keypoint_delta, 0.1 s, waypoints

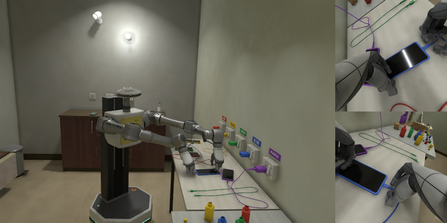R 194 685 1402, 26 95 17, 24 11 -96, 8, tips 17 34 122, 18 70 123, 7 47 79, -11 43 71. L 342 668 1463, -12 91 39, -23 -41 88, 11, tips 17 -32 122, 18 -72 124, 7 -47 80, -11 -44 71. Base. Camera 690, 1 19 98, 100 -4 0

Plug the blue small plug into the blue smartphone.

R497501497499498506501500498t500500500i499502501m500500499r500500500 L500509499497493510501501497t500499500i497485505m500500501r500500500 B500500501
